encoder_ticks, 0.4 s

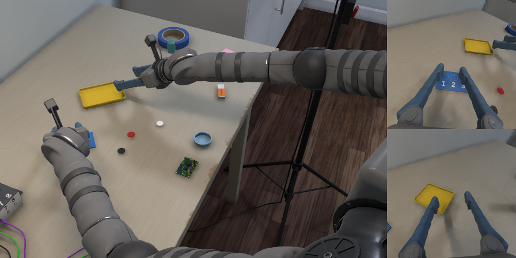R joints 62 12 -70 40 33 -29 -129, 876 -146 52, 84 12 -53, 14 -99 0, 70. L joints 47 13 -35 53 -142 42 -30, 824 115 48, 72 -41 -56, -49 -87 0, 42. Camera 34 497 865, 48 -53 -70, -73 -68 2
2754,2188,1246,2500,2424,1716,584,70,2587,2195,1646,2651,433,2528,1708,42

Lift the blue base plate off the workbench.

2752,2156,1240,2432,2399,1763,581,70,2586,2195,1646,2652,432,2529,1709,42
